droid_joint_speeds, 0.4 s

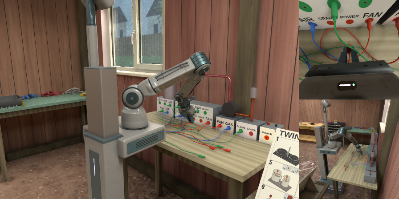R joints 52 61 60 126 60 -46 -85, 565 -34 53, 49 -5 -87, -9 -100 0, 12. Torso joints 570. Base. Camera -765 -890 522, 71 67 -19, 68 -73 -2

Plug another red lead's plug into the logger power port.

[-0.04, 0.05, -0.06, -0.10, -0.02, 0.01, 0.01, 0.93, 0.000, 0.000, 0.000, 0.000]
